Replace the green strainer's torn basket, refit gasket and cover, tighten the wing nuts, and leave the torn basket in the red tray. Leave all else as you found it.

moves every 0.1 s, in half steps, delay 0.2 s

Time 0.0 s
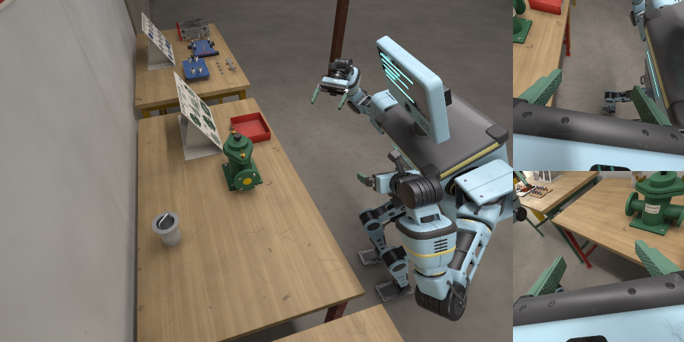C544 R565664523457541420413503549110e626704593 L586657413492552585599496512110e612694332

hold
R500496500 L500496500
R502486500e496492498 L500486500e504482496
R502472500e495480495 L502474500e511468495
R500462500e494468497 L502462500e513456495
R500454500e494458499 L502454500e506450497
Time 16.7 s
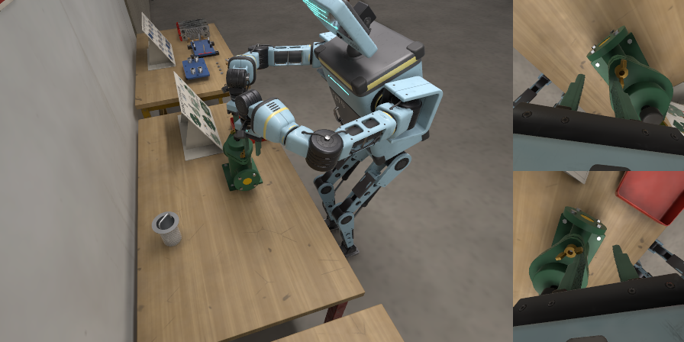C544 R472677513500600500555500584045e494633586 L484676468500600500417500555043e540633417

R468500474 L471500456
R490500460 L491500450
R510500457 L510500457
R512500472 L513500477
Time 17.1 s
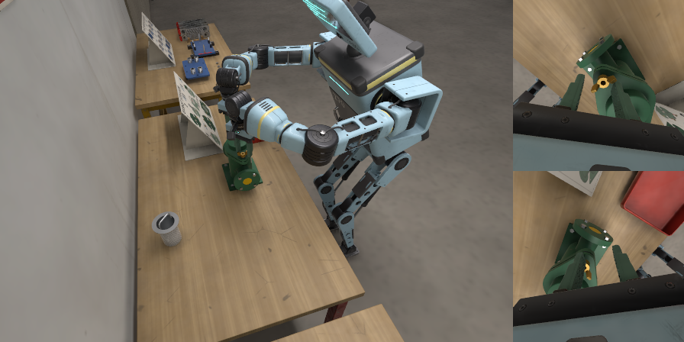C544 R464677512501600500555499583044e494632580 L477676462500600500417500556044e540633417

R508500488
hold
hold
R502500494500516500500
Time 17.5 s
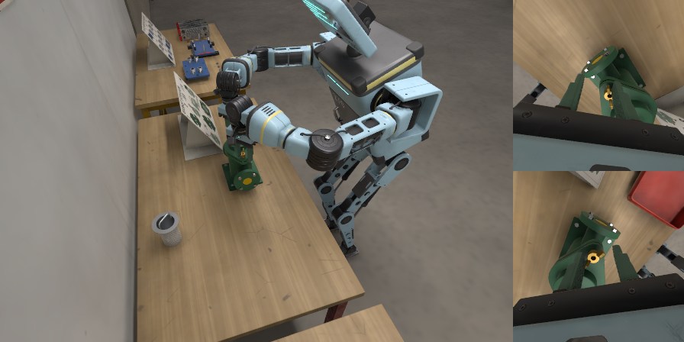C544 R465677507500600500555500583044e494632577 L478676458499600501417499555044e542633414

R501500490500532500500
R502500492500538500500
R505500495498540499500 L501500502
R505500495498540499500 L491500510
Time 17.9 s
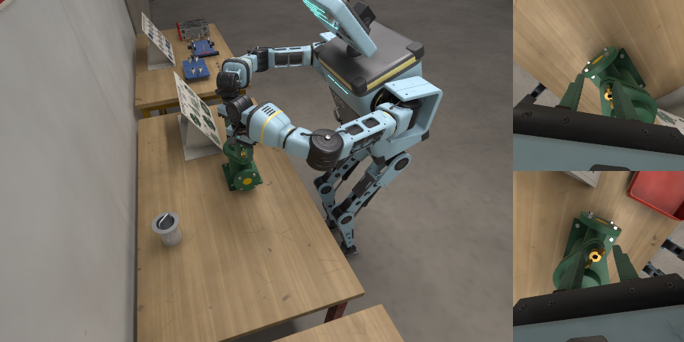C544 R466677506500600500568500574044e494632576 L479676458499600501417499555044e542633414

R504500495500538500500 L483502522
R502504494500538500500 L490506535
R499510496500538500492 L501510540500500500492
R497514495500530500500 L503514528
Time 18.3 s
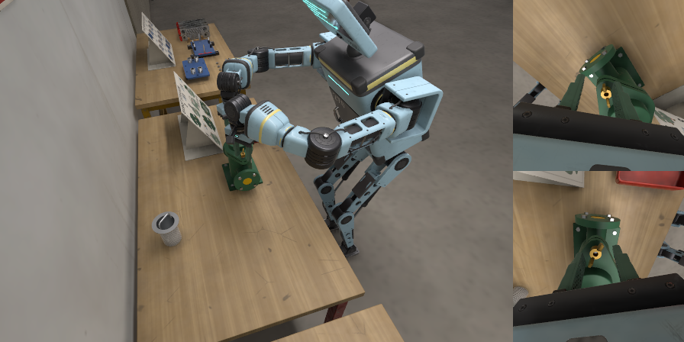C544 R466677505500600500586500551044e494633575 L477676461500600500417500555044e539633418

R495516496500520500500 L496516513
R496512499499512502500 L495512503
R498506499 L498506499
R500502500500500500500
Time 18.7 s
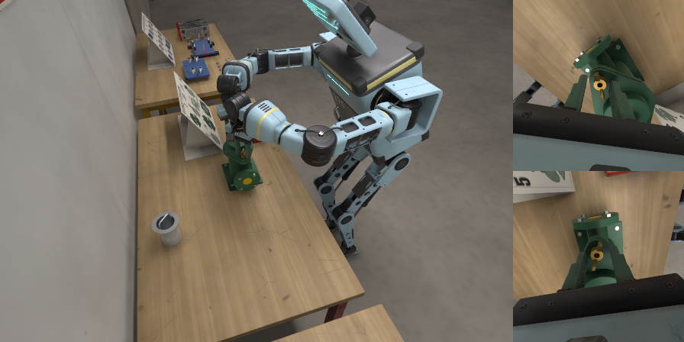C544 R466680504501600500595499532036e494635575 L476679466500600500417500555036e538635420

hold
hold
R500500500500500500464 L500500500500500500464
hold
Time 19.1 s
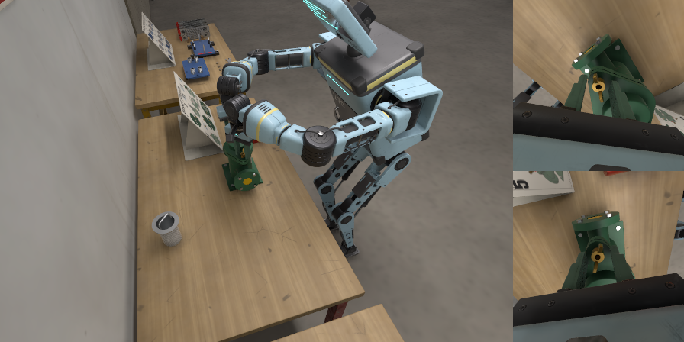C544 R466681504500600500595500531036e494635575 L476680466500600500417500555036e538635420

hold
hold
hold
hold
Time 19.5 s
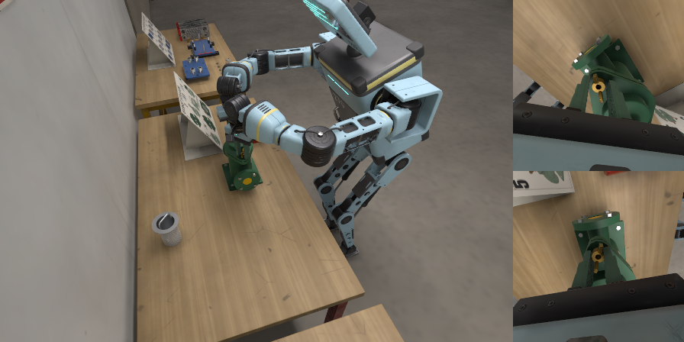C544 R466681504500600500595500531017e494635575 L476680466500600500417500555018e538635420

R500500500500492500500 L502500501500494500500
R500500500500454500500 L502500501500464500500
R500498500500414500500 L502500501498434499500
R500498500501398498500 L500500500498420499500
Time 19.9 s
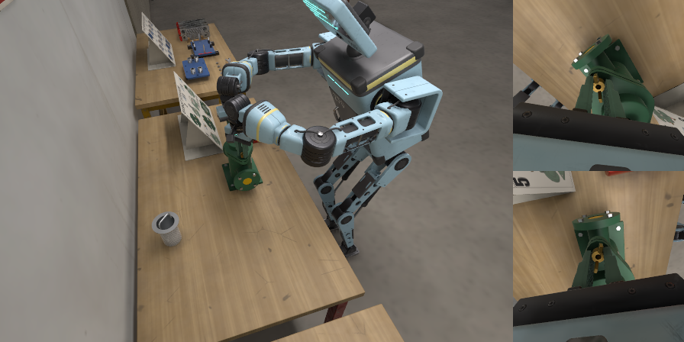C544 R466681504500600500589500545017e494635575 L476680466500600500411499545017e538635420

R500498500501394498500 L500500500500416500500
R500500500500392500500 L500500500500416500500
R498500499500400500500 L500500500500422500500
R498498499500438500500 L499496502500452500500
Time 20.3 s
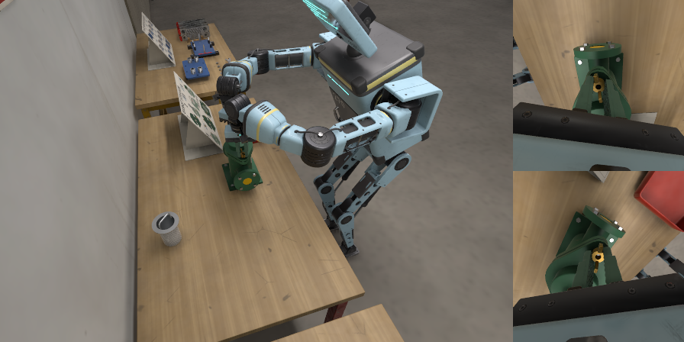C544 R466681504500600500531500595017e494634575 L476680466500600500401500485017e538635420

R498494499 L500494500500484500500
hold
hold
R500500500500500500500
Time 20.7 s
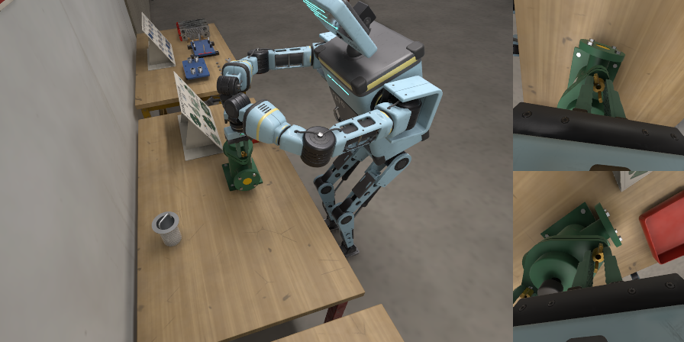C544 R466680504500600500504500600017e494633575 L476679466500600500406500465017e538635420

hold
R500496500 L500498500
R500480500 L500482500
R504464501 L501464498
R514466508500502500500 L505464489500502500500
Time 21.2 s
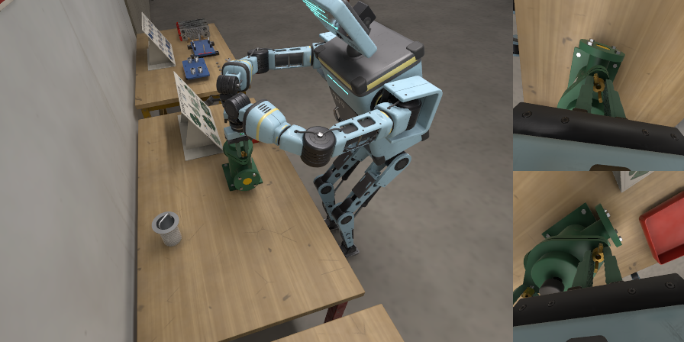C544 R465678504500600500504500600017e494633575 L476677466500600500406500465017e538635421

R526482518500506500500 L509482474500506500500
R544520529500508500500 L514520456500510500500
R556556538500510500500 L518556443501512498500
R562572544500512500500e506536562 L520574435501514498500
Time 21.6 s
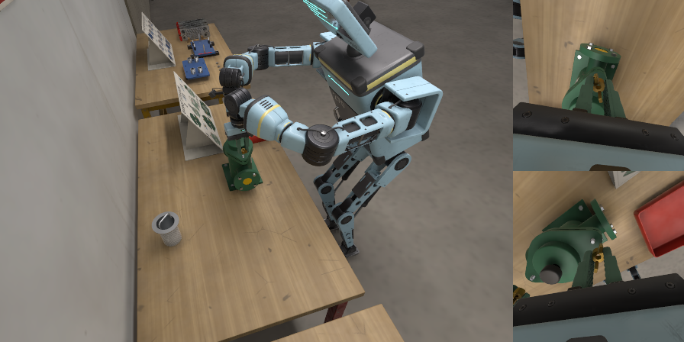C544 R471675508500600500507500600017e494632580 L478675460499600500405500469017e540633416

R564574545501514498500e508534560 L521576433500516500500
R566574545501512498500 L523576432500516500500
R566576545501512498500 L523578432500514500500
R560576539500512500500 L519580439500512500500
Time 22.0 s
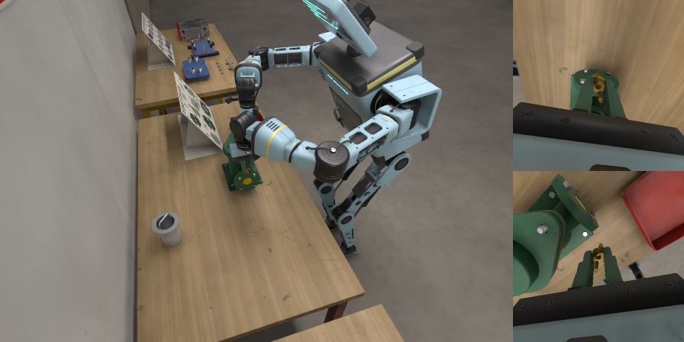C544 R485692517500600500517500599017e496640593 L483691446500600500402501480017e548642405

R554586536500510500500 L518588451500512500500
R537592525500506500500 L511594468
R519596514 L505594483
R507582506 L502578494500502500500
